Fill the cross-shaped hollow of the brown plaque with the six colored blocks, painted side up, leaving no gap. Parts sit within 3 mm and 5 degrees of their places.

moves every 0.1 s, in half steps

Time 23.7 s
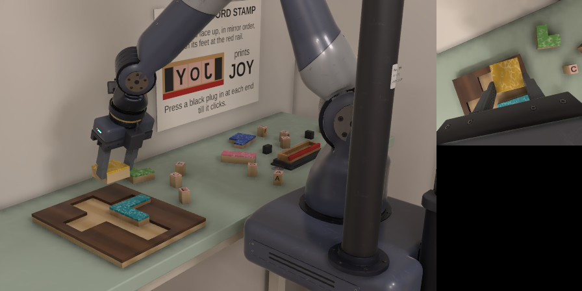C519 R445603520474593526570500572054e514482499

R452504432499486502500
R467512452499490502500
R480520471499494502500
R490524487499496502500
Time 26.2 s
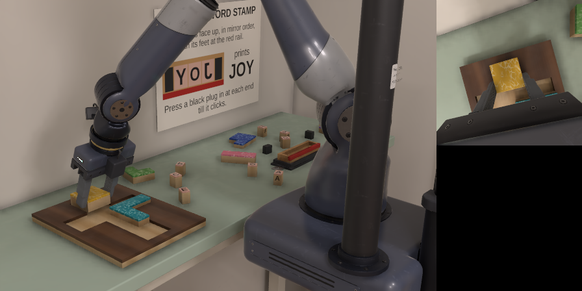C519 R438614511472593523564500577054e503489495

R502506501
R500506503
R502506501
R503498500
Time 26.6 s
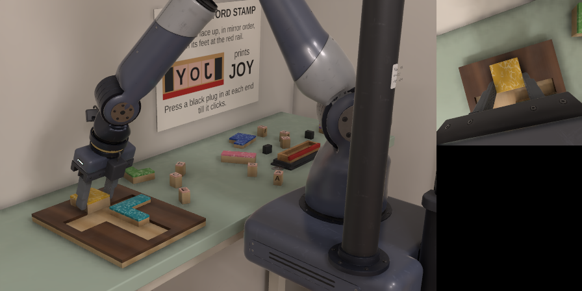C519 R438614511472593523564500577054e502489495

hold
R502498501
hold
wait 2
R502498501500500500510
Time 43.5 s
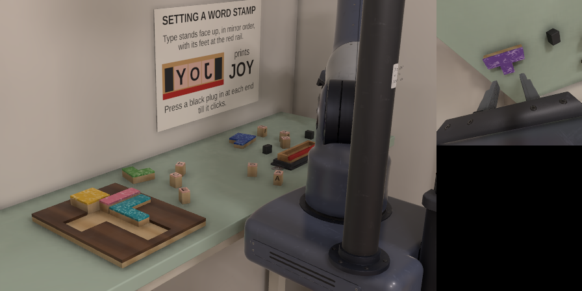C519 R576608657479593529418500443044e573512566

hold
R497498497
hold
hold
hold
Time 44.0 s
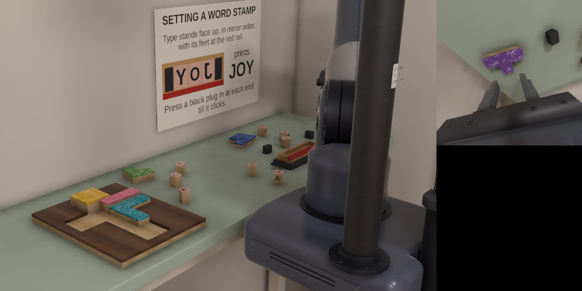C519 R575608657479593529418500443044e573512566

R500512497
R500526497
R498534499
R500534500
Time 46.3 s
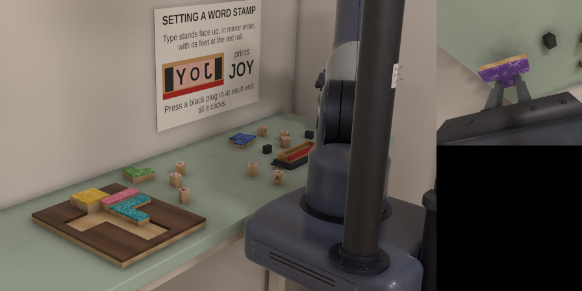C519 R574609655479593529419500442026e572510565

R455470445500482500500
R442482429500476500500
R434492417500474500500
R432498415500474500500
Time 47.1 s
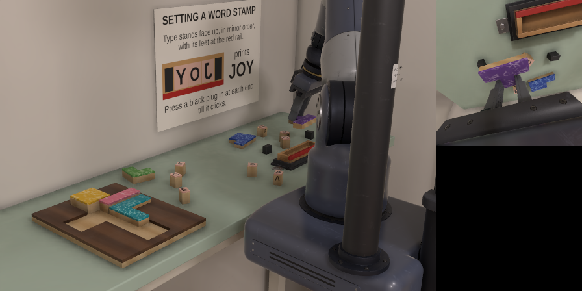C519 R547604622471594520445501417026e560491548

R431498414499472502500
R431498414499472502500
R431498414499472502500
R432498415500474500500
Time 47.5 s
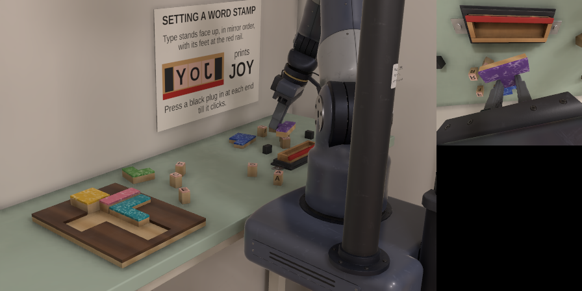C519 R532604603467594513464500407026e554485539

R433500418500474500500
R431500414499472502500
R434498417499472502500
R432498415500472500500
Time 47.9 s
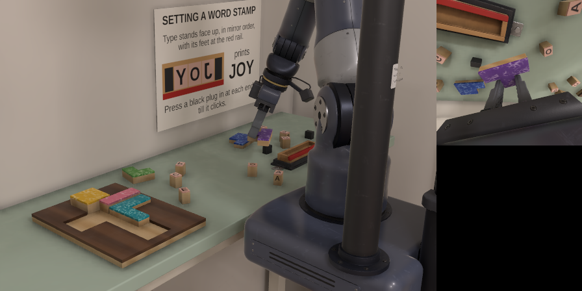C519 R517603585465594506483500401026e548481531

R433500418500474500500
R433500418499474502500
R432498415499472502500
R432498415499472502500
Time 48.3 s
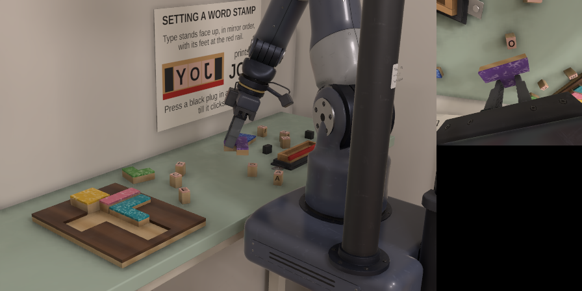C519 R502604567465594499503501400026e543479524

R431498417499474502500
R431498417499474502500
R432500415500472500500
R433498418500472500500
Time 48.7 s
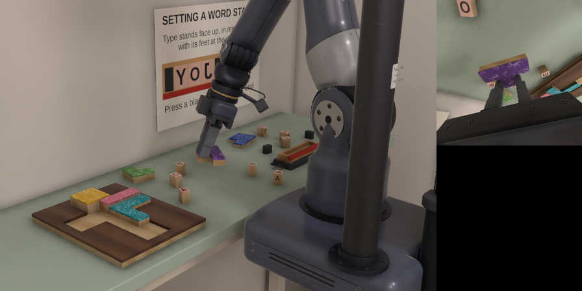C519 R487604549466594492524501403026e537478517

R433498418499474502500
R431498417499474502500
R431498417499472502500
R428498417499472502500
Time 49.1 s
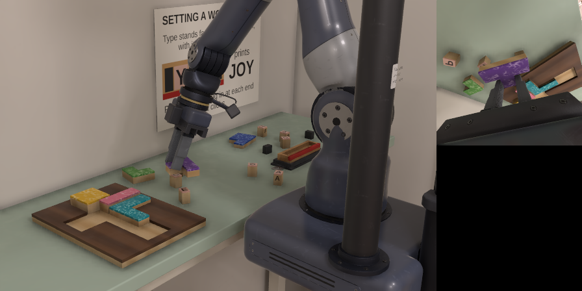C519 R472604531468594486543501410026e530478512

R430498419497474500500
R431498420497474500500
R433498418499472502500
R430498416499472502500
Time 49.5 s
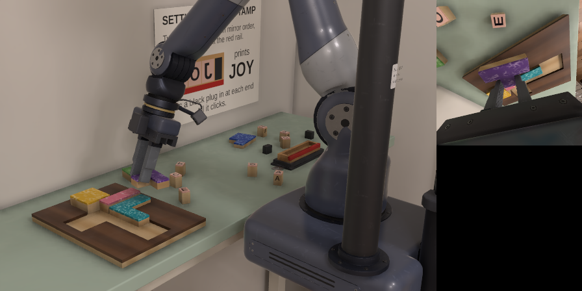C519 R457604512472594479560500420026e521480507

R431498420499474502500
R438500428499476502500
R447502438500480500500
R463506457500486500500
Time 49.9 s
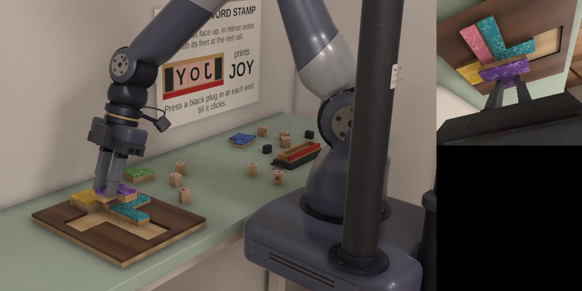C519 R445604498476594475573500431026e512484501

R476510472499492502500
R489512488499496502500
R497510497
R502506501
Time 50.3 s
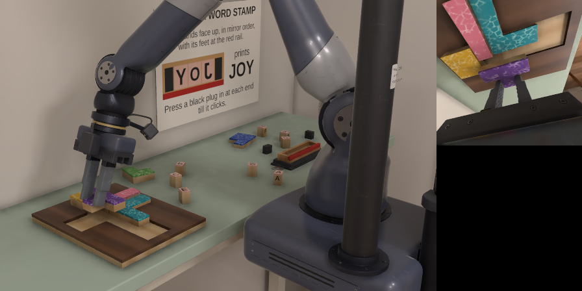C519 R441607492477594473576500435026e508486500

hold
hold
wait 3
R503500503
R505500504
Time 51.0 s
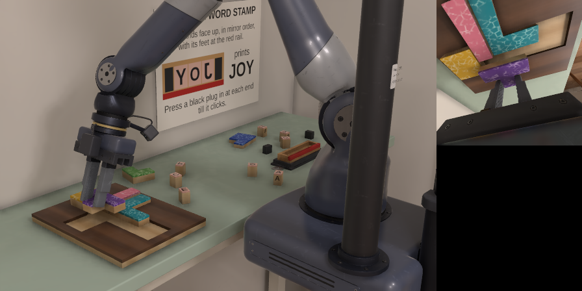C519 R441607492477594473576500435026e508486500

hold
hold
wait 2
R503500500
R504504498
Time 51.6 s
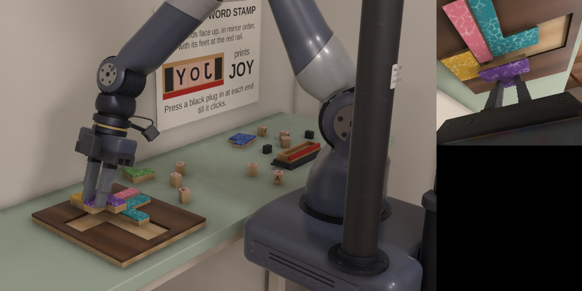C519 R441607493477594473576500435026e508486501

R503508500
R502510501
R503510503
R504510501
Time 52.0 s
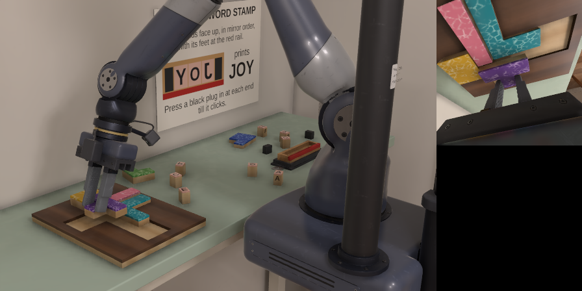C519 R442610493477594473576500435026e506487501

R502510501
R502510501
R502510504
R502508504
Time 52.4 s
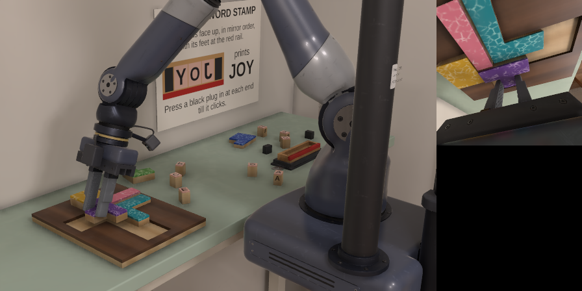C519 R441612493477594473576500435026e505488501

R502508501
R503506500
R503506500
R503506500
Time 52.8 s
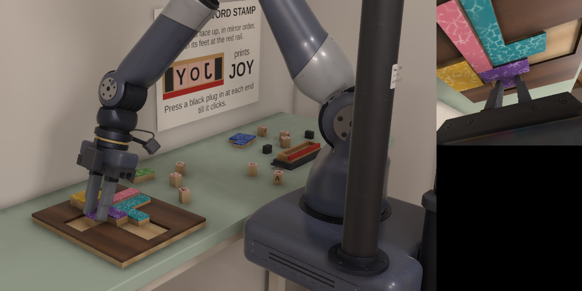C519 R441614493477594473576500435026e503489502

R503506500
R503504500
R502498501
hold
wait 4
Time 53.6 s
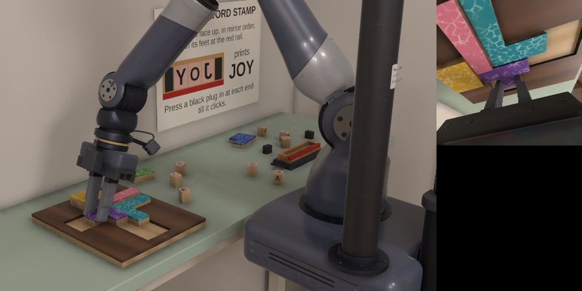C519 R441614493477594473576500435026e503490502

R503498500500500500510
R503498500500500500507
hold
hold
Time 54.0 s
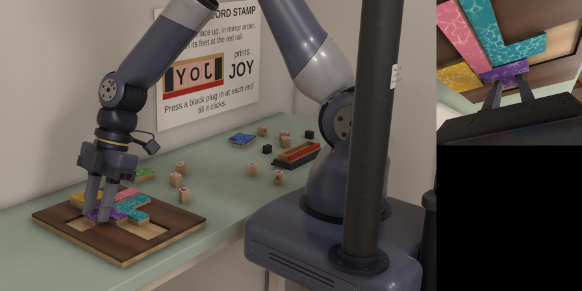C519 R442614493477594473576500435033e503490502

R502494501
R502480501
R502468504502498501500
R505462512505494504500
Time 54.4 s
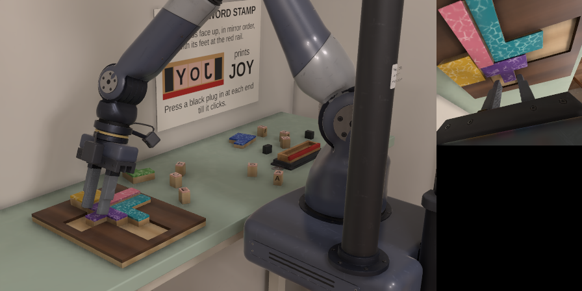C519 R442611493477594473577500436033e506488501

R506464524511488506539
R511470540519480508500
R515480557526470509500
R518490572534462510500
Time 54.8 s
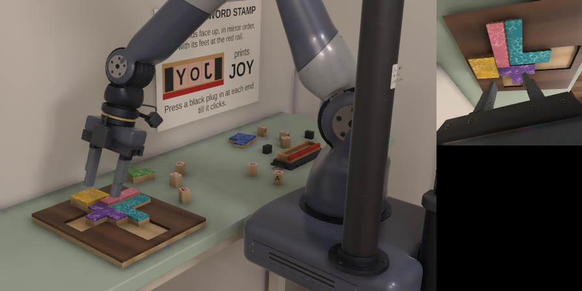C519 R444604504475596484587515453058e512484502

R517496579538458508500
R518498582537456505500
R518500582534454502500
R519500583534454500500
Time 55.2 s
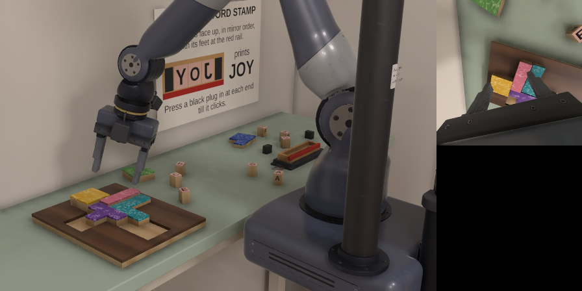C519 R447604521474597501596526489072e515482504

R519500583534456497500
R519500581532456493500
R518504582532454490500
R519508583529454487500
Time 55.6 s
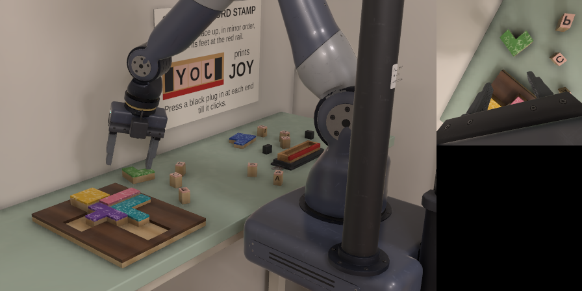C519 R451605539476596515594519528072e516483509

R519510578526458485500
R517510571523462485500
R514508558519468487500
R510506542510478490500
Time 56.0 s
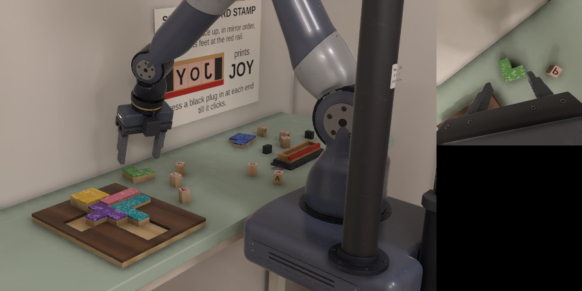C519 R454607553481595524584503554072e514485514

R506504524505488494500
R504502511503494497500
hold
hold
hold
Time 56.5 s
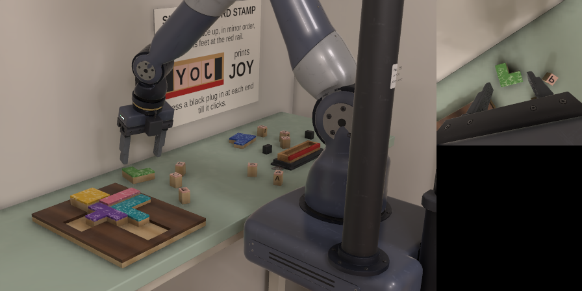C519 R455608555482595524582501557072e513486516

hold
hold
R501498498
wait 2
R501512498502500501500
R503526500
R503534500
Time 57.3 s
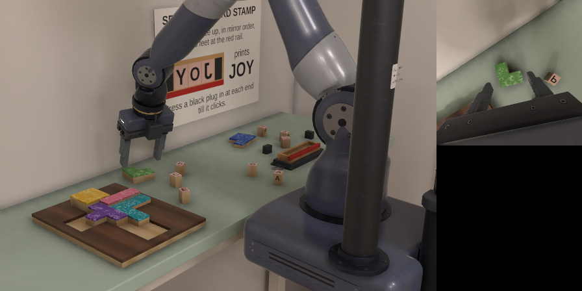C519 R455611555482595525582501557072e512487516

R503534500
R501528498
R503520500
R502510501
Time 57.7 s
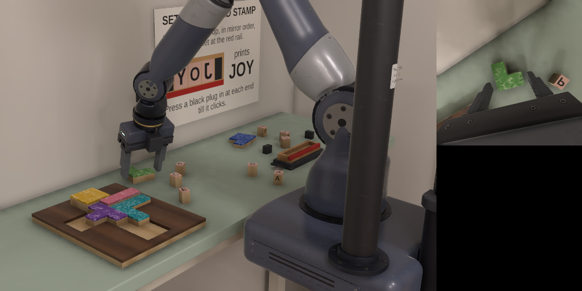C519 R455617555482595525582501557072e508490518

R502504501
hold
hold
R503500500500500500476
hold
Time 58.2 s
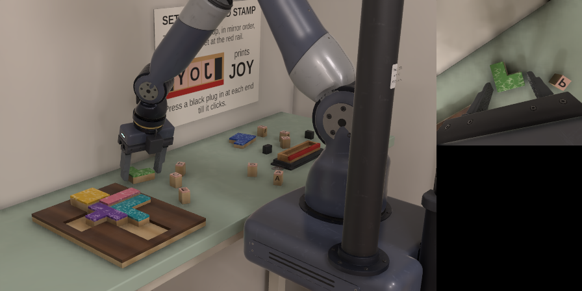C519 R455618555482595525582501557072e507491519

hold
hold
hold
hold
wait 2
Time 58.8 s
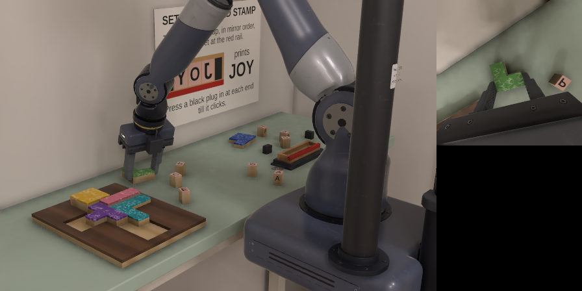C519 R455618555482595525582501557054e507491519

R501476498
R500454497
R497444487500506500500
R494450476500514500500
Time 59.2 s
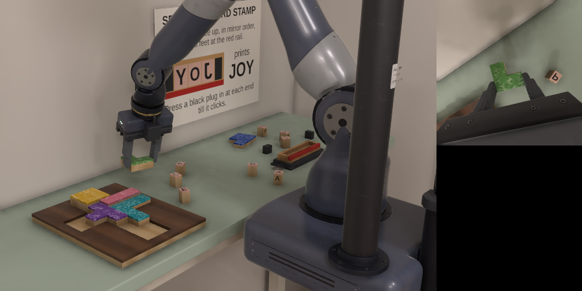C519 R454610554482595525583501556054e512487516

R487458456500526500500
R481468435500538500500
R475484417500548500500
R472496409500554500500
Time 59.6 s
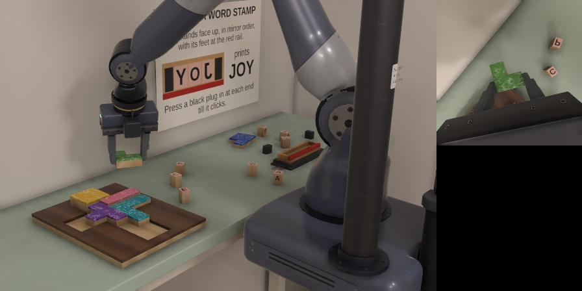C519 R449604538491595530596500527054e511485507

R470500405500558500500
R471500403500558500500
R472500402499558502500
R471500403499558502500
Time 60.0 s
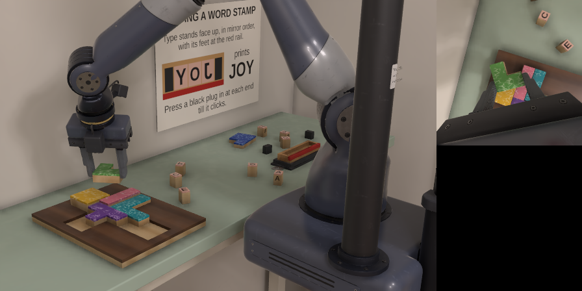C519 R444604519503595531599500489054e503489497

R469498402500558500500
R471498403500556500500
R475500414499550502500
R479504428499544502500
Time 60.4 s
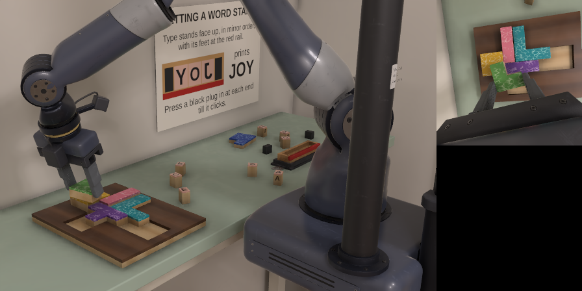C519 R437604496517595527585500447054e495495488

R485508449497532500500
R491512467498520499500
R497512485500510500500
R501512496
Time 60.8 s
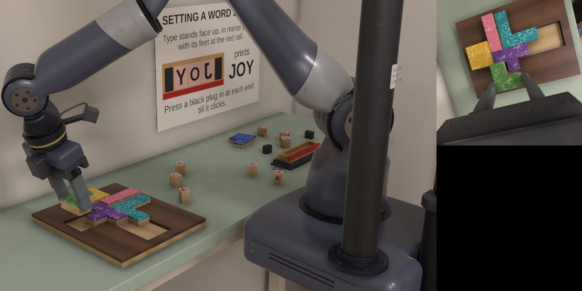C519 R435606490521595524577499436054e491500485

R502508501
hold
hold
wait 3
R503498503
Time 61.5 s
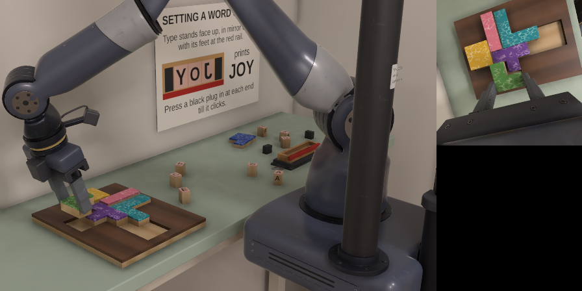C519 R434607490520595524577499436054e490500485

hold
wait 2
R503500500
R503502500499500502500
R503504500
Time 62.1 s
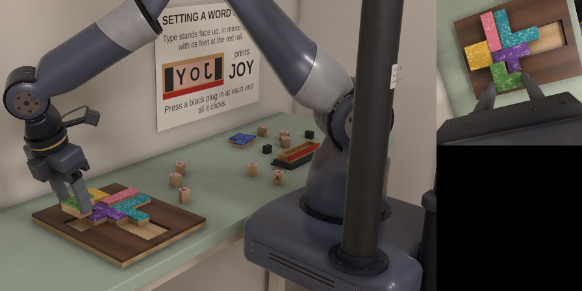C519 R435608490520595523577500436054e490500485

R503506500
R503510500
R503510500
R502510501
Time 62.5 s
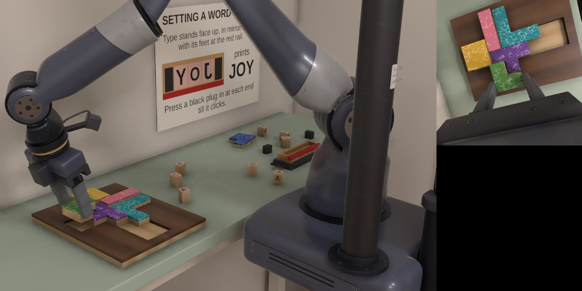C519 R435610490520595523577500436054e490501485

R502510501
R504510501
R504508501500502500500
R504508501
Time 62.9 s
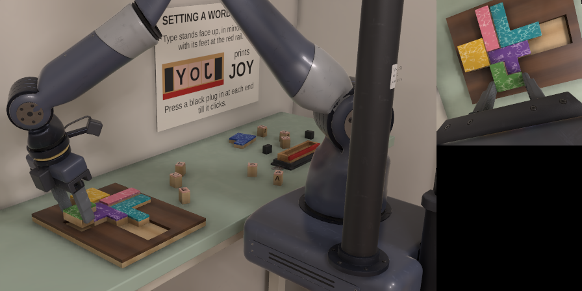C519 R435612490520595523577500436054e489502485

R503508500
R503508500
R500506500
R502506501500498500500
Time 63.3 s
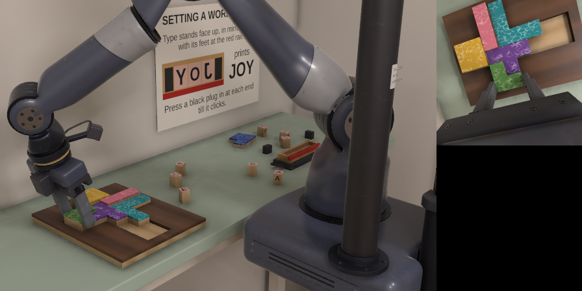C519 R435614490520595523576499435054e488503485

R502506501
R503506500
R502498501
hold
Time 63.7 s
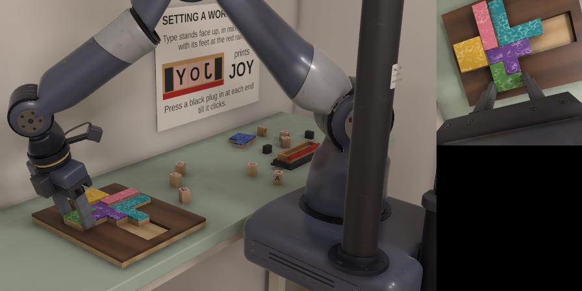C519 R435615490520595523577500436054e488503485

hold
R503498500
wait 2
R502498501500500500510
R502498501500500500506
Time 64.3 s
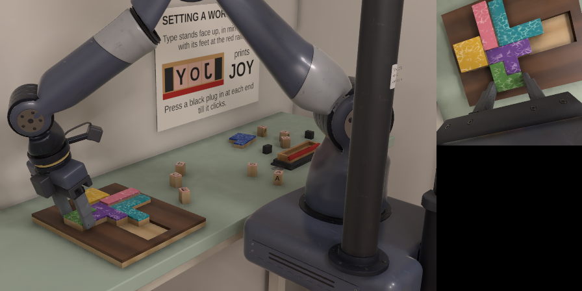C519 R435615490520595523577499436058e488503485

hold
hold
R501496498
R501484498
